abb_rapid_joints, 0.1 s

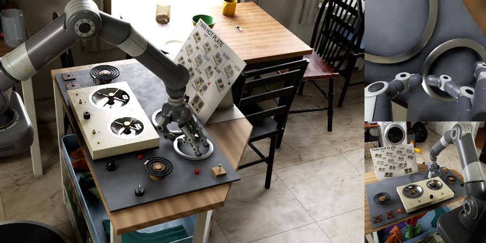R joints 17 44 7 90 -26 50 39, 673 -141 882, 6 -8 -99, 59 -80 10, 6, tips 0 -17 158, 30 108 170, 0 12 160, -30 104 172. Torso joints 763. Base. Camera -41 -1405 2050, 40 70 -59, 89 -45 8
MoveAbsJ [16.6,44.0,7.5,90.1,-26.4,49.6,38.6], vmax, fine, tool0;
g_MoveTo 5.7;
Set_thumb [0.0,-17.1,157.8];
Set_index [30.3,107.7,170.0];
Set_middle [0.0,11.9,159.9];
Set_ring [-30.3,104.0,172.0];
Set_torso [763.3];
Set_base [0.0,0.0,0.0];

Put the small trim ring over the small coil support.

MoveAbsJ [16.8,42.5,7.6,89.8,-26.4,51.6,37.5], vmax, fine, tool0;
g_MoveTo 0.0;
Set_thumb [0.0,-0.7,147.2];
Set_index [30.3,103.4,171.9];
Set_middle [0.0,-14.6,141.4];
Set_ring [-30.3,100.8,173.7];
